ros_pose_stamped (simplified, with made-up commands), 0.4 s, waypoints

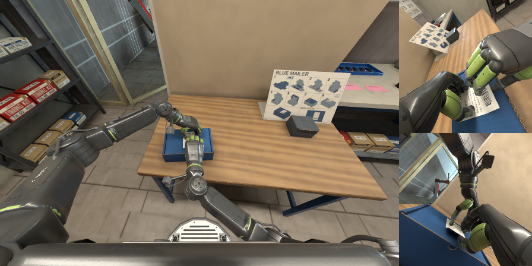R 460 42 107, 75 4 -66, 66 5 75, 23, tips 15 25 124, 21 63 126, 4 63 125, -12 64 121, -28 66 110. L 520 42 93, 1 -1 -100, -24 97 -1, 40, tips 15 -19 124, 21 -74 125, 4 -74 125, -12 -75 121, -28 -77 109. Base. Head 0 50. Camera 99 1 624, 64 0 -77, 0 -100 0
right_pose: {position: {x: 0.4597, y: 0.0415, z: 0.1073}, orientation: {x: 0.623, y: 0.666, z: 0.294, w: 0.285}}
right_gripper: {position: 0.0229}
right_thumb: {thumb_x: 0.0149, thumb_y: 0.0252, thumb_z: 0.1236}
right_index: {index_x: 0.0211, index_y: 0.0631, index_z: 0.1255}
right_middle: {middle_x: 0.0042, middle_y: 0.0630, middle_z: 0.1252}
right_ring: {ring_x: -0.0122, ring_y: 0.0635, ring_z: 0.1213}
right_little: {little_x: -0.0275, little_y: 0.0661, little_z: 0.1096}
left_pose: {position: {x: 0.5203, y: 0.0416, z: 0.0930}, orientation: {x: -0.119, y: 0.993, z: -0.004, w: 0.005}}
left_gripper: {position: 0.0401}
left_thumb: {thumb_x: 0.0150, thumb_y: -0.0191, thumb_z: 0.1244}
left_index: {index_x: 0.0207, index_y: -0.0741, index_z: 0.1251}
left_middle: {middle_x: 0.0039, middle_y: -0.0745, middle_z: 0.1251}
left_ring: {ring_x: -0.0122, ring_y: -0.0746, ring_z: 0.1215}
left_little: {little_x: -0.0279, little_y: -0.0773, little_z: 0.1089}
base: {forward: 0.0000, left: 0.0000, turn_left: 0.000}
head: {pan: 0.000, tilt: 0.872}

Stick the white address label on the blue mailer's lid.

right_pose: {position: {x: 0.4498, y: 0.0417, z: 0.1073}, orientation: {x: 0.624, y: 0.667, z: 0.293, w: 0.284}}
right_gripper: {position: 0.0190}
right_thumb: {thumb_x: 0.0149, thumb_y: 0.0298, thumb_z: 0.1246}
right_index: {index_x: 0.0212, index_y: 0.0638, index_z: 0.1255}
right_middle: {middle_x: 0.0042, middle_y: 0.0632, middle_z: 0.1253}
right_ring: {ring_x: -0.0122, ring_y: 0.0636, ring_z: 0.1213}
right_little: {little_x: -0.0276, little_y: 0.0662, little_z: 0.1096}
left_pose: {position: {x: 0.5195, y: 0.0423, z: 0.0881}, orientation: {x: -0.118, y: 0.993, z: -0.003, w: 0.004}}
left_gripper: {position: 0.0383}
left_thumb: {thumb_x: 0.0136, thumb_y: -0.0214, thumb_z: 0.1240}
left_index: {index_x: 0.0207, index_y: -0.0743, index_z: 0.1248}
left_middle: {middle_x: 0.0039, middle_y: -0.0746, middle_z: 0.1257}
left_ring: {ring_x: -0.0122, ring_y: -0.0744, ring_z: 0.1214}
left_little: {little_x: -0.0278, little_y: -0.0773, little_z: 0.1089}
base: {forward: 0.0001, left: -0.0001, turn_left: 0.000}
